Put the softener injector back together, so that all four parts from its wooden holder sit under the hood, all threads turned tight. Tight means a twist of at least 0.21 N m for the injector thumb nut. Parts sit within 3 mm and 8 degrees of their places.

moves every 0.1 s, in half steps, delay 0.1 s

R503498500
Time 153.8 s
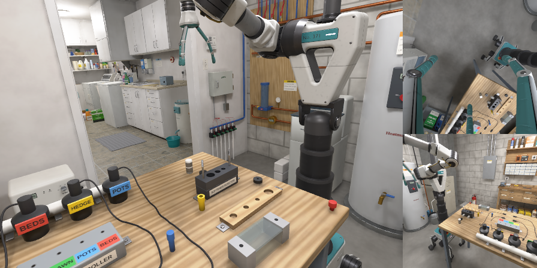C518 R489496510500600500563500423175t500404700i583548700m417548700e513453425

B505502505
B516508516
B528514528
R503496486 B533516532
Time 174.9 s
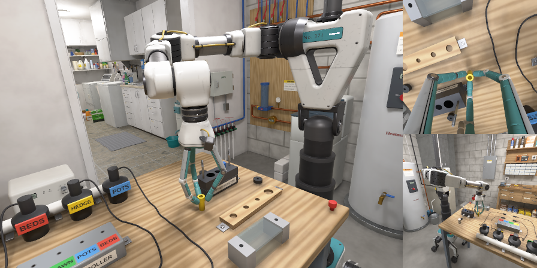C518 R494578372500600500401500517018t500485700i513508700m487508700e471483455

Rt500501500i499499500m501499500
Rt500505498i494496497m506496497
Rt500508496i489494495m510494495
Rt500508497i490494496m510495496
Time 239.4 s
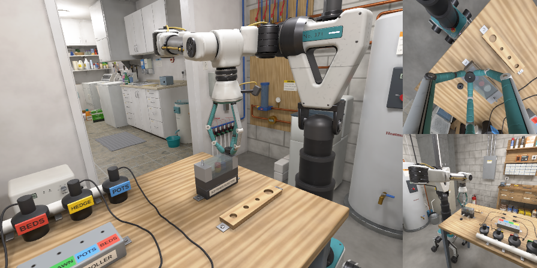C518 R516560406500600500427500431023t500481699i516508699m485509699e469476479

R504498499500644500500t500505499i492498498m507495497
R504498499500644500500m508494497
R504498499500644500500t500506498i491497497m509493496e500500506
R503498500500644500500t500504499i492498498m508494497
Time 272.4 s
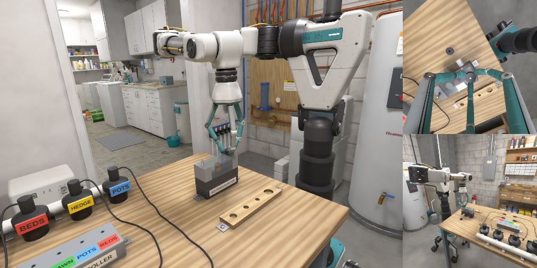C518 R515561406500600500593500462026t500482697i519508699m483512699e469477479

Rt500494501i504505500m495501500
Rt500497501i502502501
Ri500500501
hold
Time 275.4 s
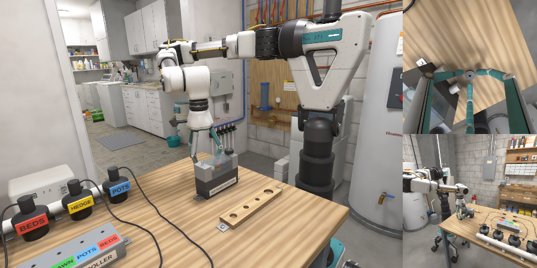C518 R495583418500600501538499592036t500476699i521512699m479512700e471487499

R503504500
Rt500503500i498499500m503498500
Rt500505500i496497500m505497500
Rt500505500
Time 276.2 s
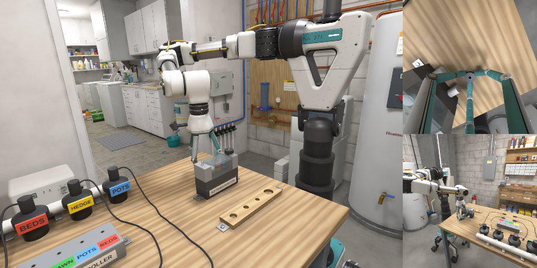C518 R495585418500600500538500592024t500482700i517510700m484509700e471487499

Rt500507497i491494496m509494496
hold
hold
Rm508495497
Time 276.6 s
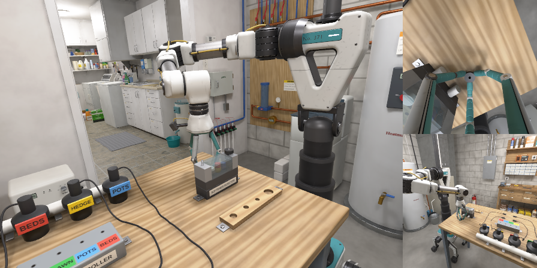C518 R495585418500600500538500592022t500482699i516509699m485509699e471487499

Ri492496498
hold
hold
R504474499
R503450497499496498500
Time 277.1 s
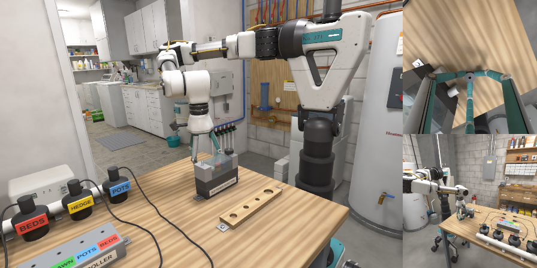C518 R495585418500600500538500592022t500483699i516509699m485509699e471487499

R502422490499484498500
R501410483500466500500i492494497
R501416477500436500500
R503428473500408500500e498472486
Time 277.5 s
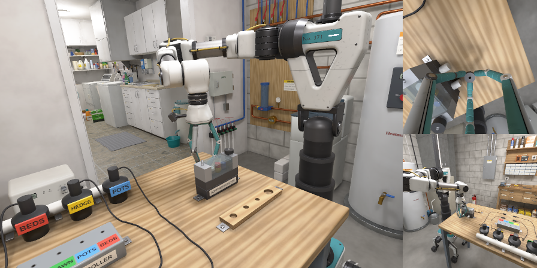C518 R495573416500600500528500596022t500483699i516509699m485509699e471483499

R503442473500388500500e498476483
R502452472500378500500e497478481
R502460472500376500500e497482479
R500464473500374500500
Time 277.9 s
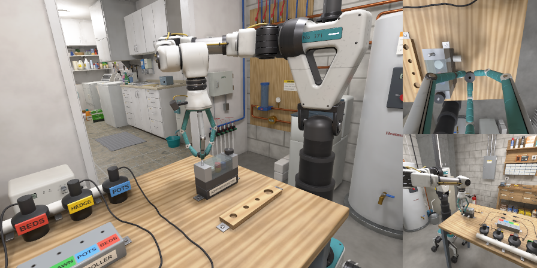C518 R495564412500600500470500595022t500483699i516509699m485509699e470479496

R500466473498374501500
R502468472498374501500
R503472470500374500500
R502474469501374502500e496490474
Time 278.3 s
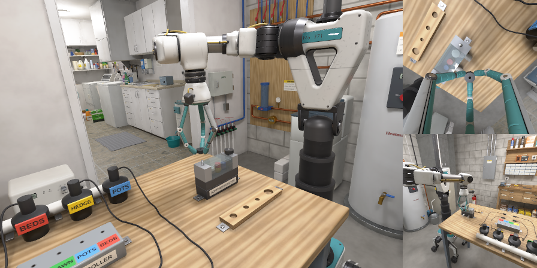C518 R494559408500600500416500554022t500483699i516509699m485509699e470478492

R502476466501374502500e497488473
R502476466500374500500e499488472
R502476466500374500500e499492472
R501476465500374500500e499494472
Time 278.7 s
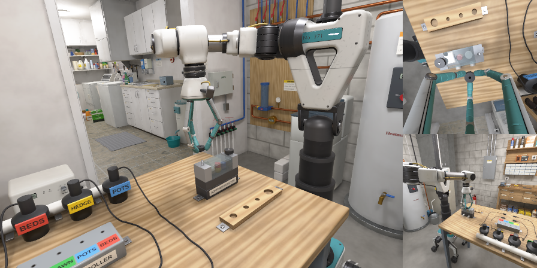C518 R494556403500600500401500488022t500483699i516509699m485509699e469476486

R501476462500374500500e497496473
R501474459500374500500e499496466
R502474453500374500500e500494460
R500476449498378501500
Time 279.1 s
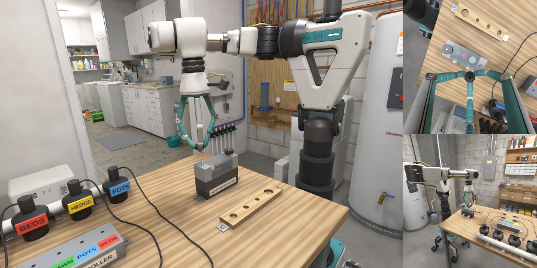C518 R494553397500600500425500433022t500483699i516509699m485509699e469475482

R500486449498406501500
R501498459498438501500
R503504473501468502500
hold
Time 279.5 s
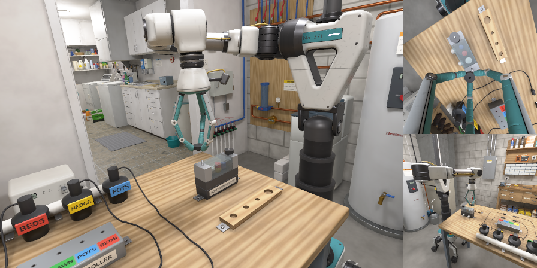C518 R493551389500600500475500403022t500483699i516509699m485509699e469474473

hold
R502498499
hold
Rt500506499m508493497
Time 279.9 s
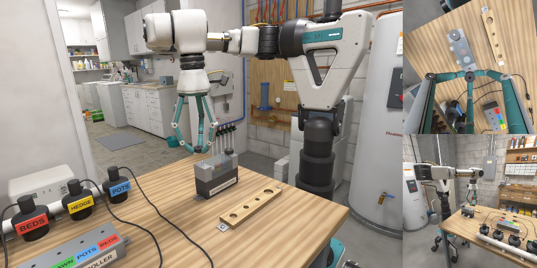C518 R493551388500600500478500402022t500483699i516509699m485509699e469474472

R507506502
R515522505
R518532505
R514532504
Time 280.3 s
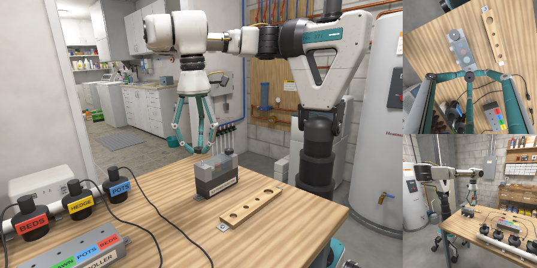C518 R494552388500600500478500402023t500482700i516508699m485508699e469475472

R508526501499500498500
R506520500
R504516502
hold
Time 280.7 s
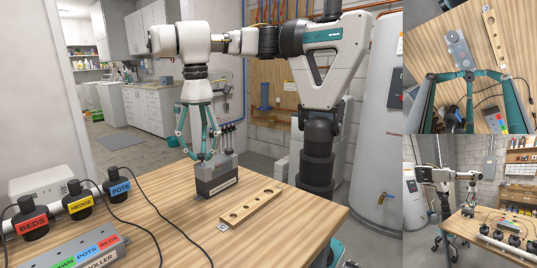C518 R495557388500600500478500402022t500482700i516509699m485508699e469478473

hold
hold
hold
hold
R503504500i493494498m509495497
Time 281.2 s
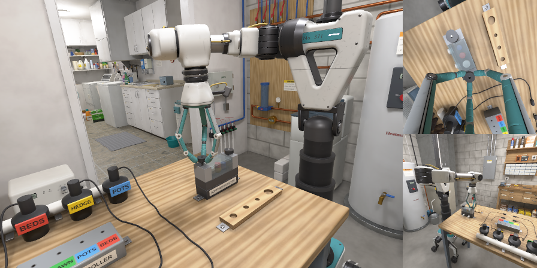C518 R495558388500600500478500402022t500482699i515509699m485508699e469478473

R503510500500508500500
R503512500500544500500
R503506500500586500500e500502503
R504502499500622500500
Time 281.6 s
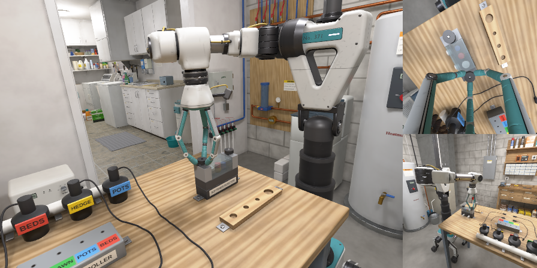C518 R495560388500600500468500405022t500482699i516508699m486509699e469479473

R506498500500638500500t500506498i491496497m506493497
R504498499500642500500e500498503
R504498499500644500500
R503498500500644500500
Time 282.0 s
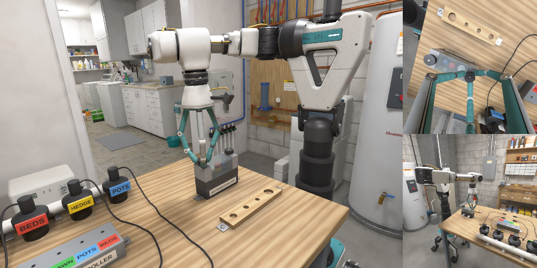C518 R495560388500600500408500460022t500483699i516508699m485509699e469478472

R503498500500646500500e500496506
R503498500500644500500m507492497
R503498500500644500500
R504498499500644500500
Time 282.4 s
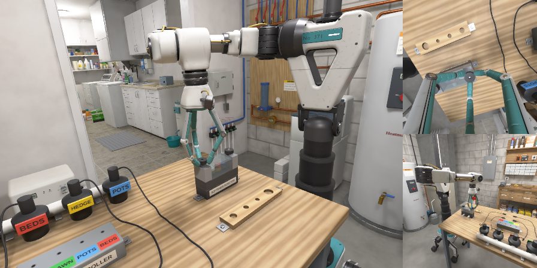C518 R495560388500600500407500537022t500482699i516508699m485509699e469478472

R504498499500646500500e500500503
R504498499500646500500
R503498500500646500500
R503498500500644500500e500498506
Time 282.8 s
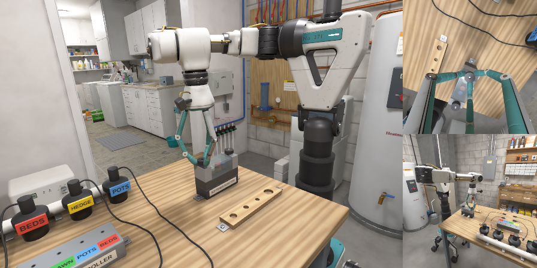C518 R495560388500600500453500588022t500482699i516508699m485509699e469478472

R503498500500644500500
R502498499500644500500
R502498499500646500500e500496506
R502498499500646500500
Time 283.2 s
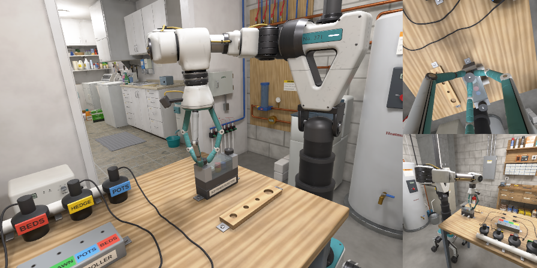C518 R495560389500600500530500595022t500482699i516508699m485509699e469477472

R502498499500646500500
R503498500500644500500
R503498500500644500500e500496506
R503498500500644500500
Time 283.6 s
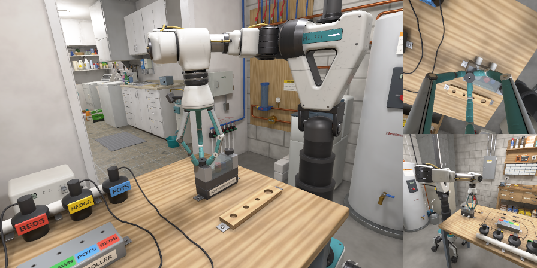C518 R495560388500600500589500545022t500482699i516508699m485509699e469477472

R503498500500646500500
R503498500500646500500
R503498500500646500500e500498503
R503498500500644500500
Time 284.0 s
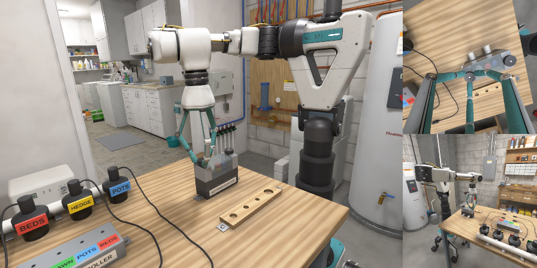C518 R496560388500600499595500468022t500482699i516508699m485509699e469476472

R503498500500636500500
R503498500500600500500
R503498500500558500500
hold
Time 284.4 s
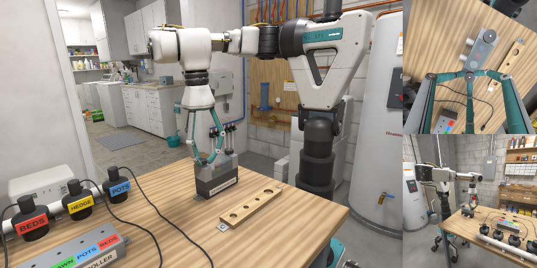C518 R496560388500600500553500415022t500482699i516508699m485509699e469476472

hold
hold
hold
R501498502500488500500t500503499i496498499m503496499
R501500502500472500500t500501500i500500501m500500501e498496507
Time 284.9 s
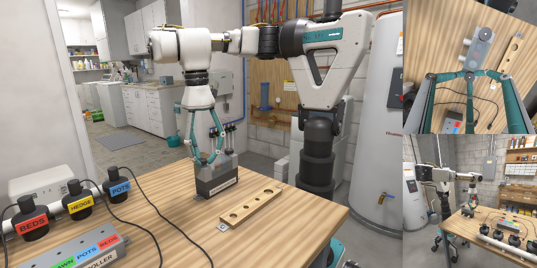C518 R496560388500600500548500412022t500482699i516508699m485509699e469476472

R500500503500434500500t500499500i501500500m499500500
R501500502500400500500t500498500i501500500m499501500
R502500499500372500500t500497500i502500499m498501499
R502498499501360502500t500497500
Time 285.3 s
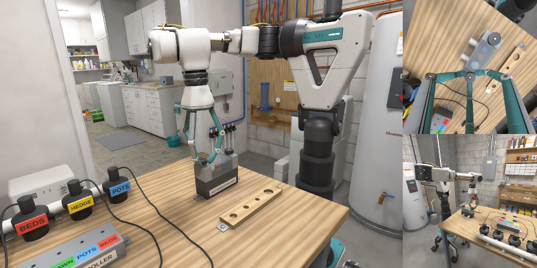C518 R495561389500600500571500429026t500481699i517510700m483509700e469475473

R503496497501356502500i502501500m499501500e498500504
R504496499501354502500m499501500
R504498499500354500500
R504498499500354500500t500499500i501501500m499501500
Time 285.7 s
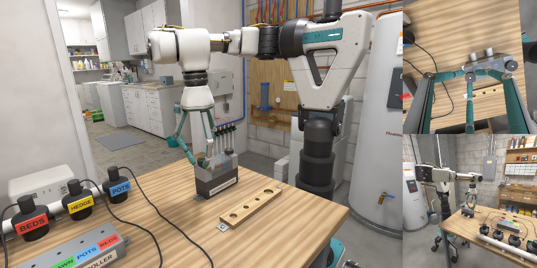C518 R495561388500600500600500499030t500478699i519510699m481510699e469476472

R504498499500354500500e500504503
R503498500500354500500
R504498499498354501500
R504500499498354501500
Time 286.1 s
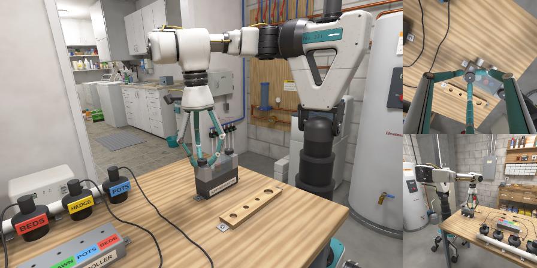C518 R495560388500600500570500571032t500477699i520511699m481511699e469476472

R504498499498354501500e500504503
R504496499500354500500
R506496500500352500500
R504496502501352502500
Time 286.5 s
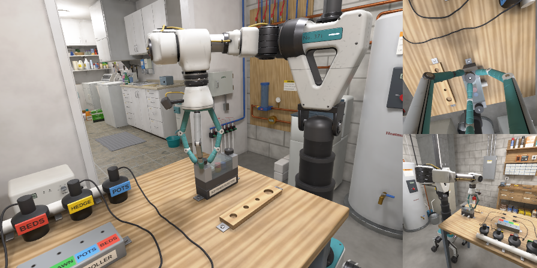C518 R495561388500600500498500600032t500477699i520511699m481511699e469477472

R504498502500354500500e500504506
R503498500500354500500
R503498500500354500500
R503498500500354500500
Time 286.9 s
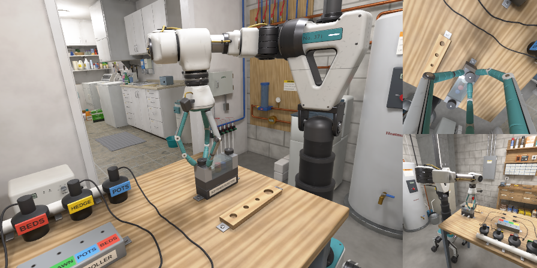C518 R496560388500600500420500560032t500477699i520511699m481511699e469478472

R504498502500354500500e500498506
R504498502500354500500
R504498502498354501500
R503498500498354501500
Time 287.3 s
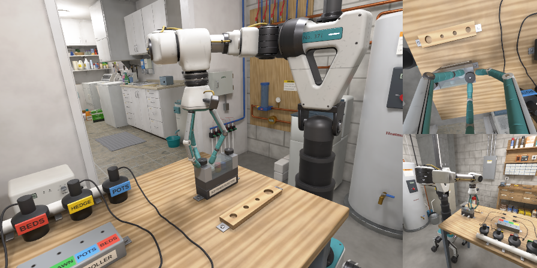C518 R496561388500600500401500484032t500477699i520511699m481511699e469478472

R501498502500354500500
R501498502501354502500
R501498502501354502500e500500503
R501498502501362502500t500502500i498499500m502499500
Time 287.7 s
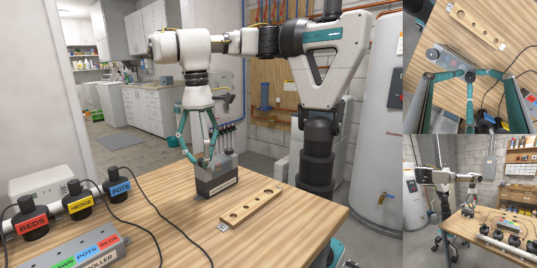C518 R496561389500600500435500424032t500477699i520511699m481511699e469479473

R503498500500400500500t500504500i496498500m504498500
R503496500500452500500t500504500i496498500
R503496500500524500500t500505499i493496498m506496498
R503498500500584500500t500514495i481489493m518489493
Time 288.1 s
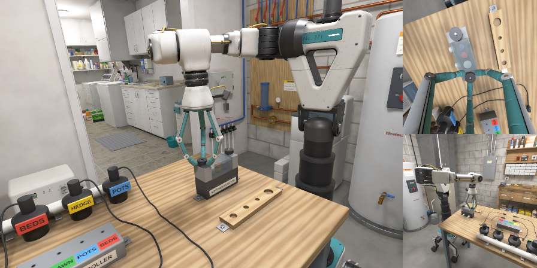C518 R495561389500600500490500400026t500481699i517510700m483510699e469479473

R504498499500624500500t500515494i478488491m521488491e500498503
R504498499500642500500t500511496i482491493m517489493
R504496499500648500500i482492493
R504496499500650500500t500512496i479491492m519487492
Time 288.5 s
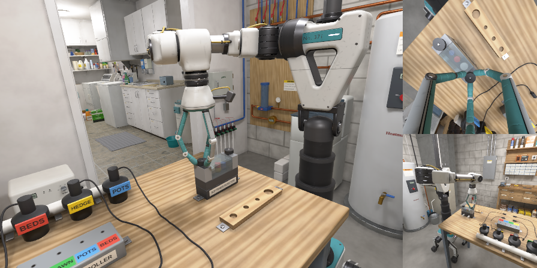C518 R496561389500600500441500419021t500484698i516507699m485510699e469478473

R503496500500650500500t500513495i478491491m520487491e500496506
R503496500500648500500i477491491m521486491
R503496500500648500500
R503496500500648500500t500516495i474490490m523485490
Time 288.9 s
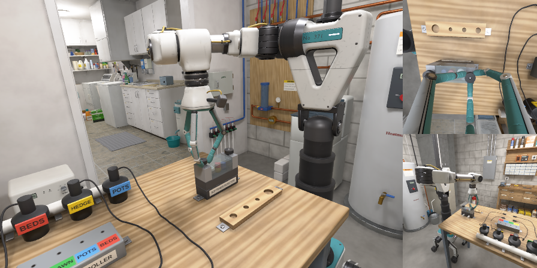C518 R496561388500600500400500498021t500484697i516507699m485509699e469478472

R503496500500650500500t500518494i471488488m526483488e500496506
R503496500500650500500
R503496500500650500500t500519493i470488487m527483487
R503496500500648500500
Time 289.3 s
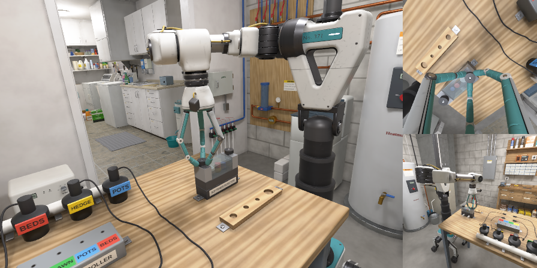C518 R496561388500600500430500572020t500484698i516507699m485509698e469478472

R503496500500648500500t500518494i471489488m526483488e500498503
R503496500500648500500
R503496500500650500500
R503496500500650500500
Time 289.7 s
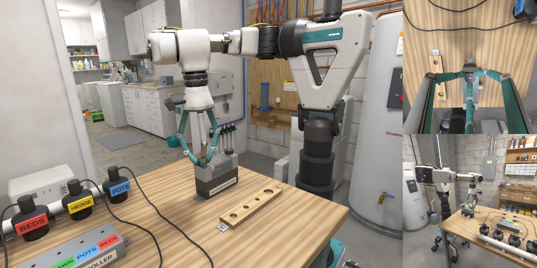C518 R495561388500600500504500600020t500484698i515507699m485508699e469477472

R503496500500650500500e500494506
R503496500500648500500i473490488m526484488
R503496500500648500500t500511497i481494493m518489493
R503496500500648500500t500510497i481494493
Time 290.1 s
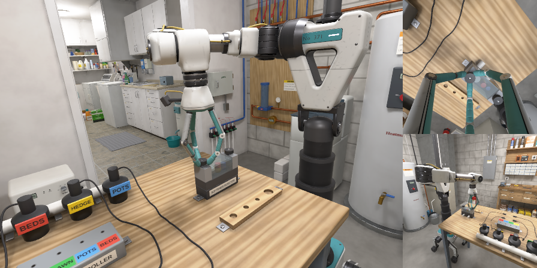C518 R495561388500600500569500572020t500484697i515508699m485508699e469477472

R503496500500650500500
R503496500500650500500e500494503
R503496500500650500500
R503496500500648500500
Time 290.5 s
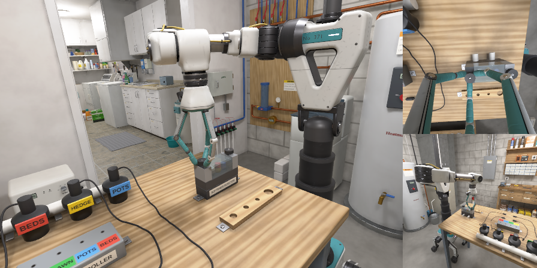C518 R495561389500600500600500499021t500484698i515508699m485508699e469477473

R503496500500648500500
R503496500500642500500
R503496500500604500500t500512497i479493493m520488492
R503496500500560500500t500514496i477492491m523487490e498496501
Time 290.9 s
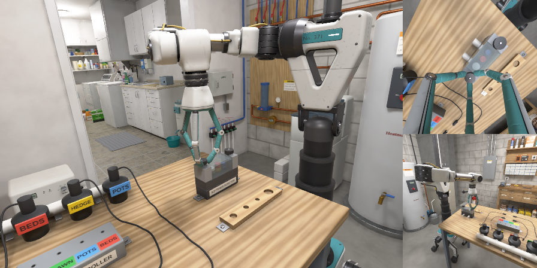C518 R495561389500600500562500421021t500484698i515508699m485509699e469476472

Rt500516494i474490489m525485488
Rt500515495i475490490m524486489
Rt500513495i476491490m522486490
Rt500513496i476492491m523486490
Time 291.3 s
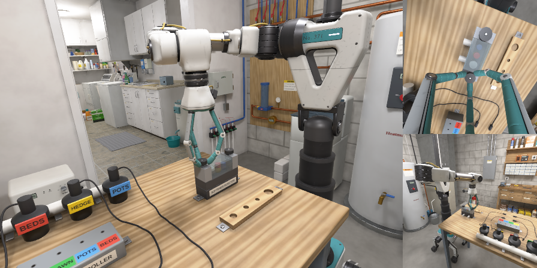C518 R495561389500600500547500412021t500485698i515508699m485509699e469475472

R502494499500494500500t500507498i488496496m512493496
R502494499500484500500t500501500i500499500m501500500
R502494499500454500500t500499500i501500500m499501500
R502496499500416500500t500499500i501500500m499501500
